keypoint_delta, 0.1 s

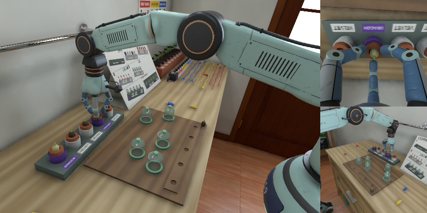R -194 403 625, 0 100 0, -75 0 -67, 31, tips 0 -23 146, 20 12 146, -20 11 146. Base. Camera 481, 5 49 87, 99 -11 0

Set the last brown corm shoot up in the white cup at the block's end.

R501487500504499504498499498t500500500i501500500m499500500 B500500500
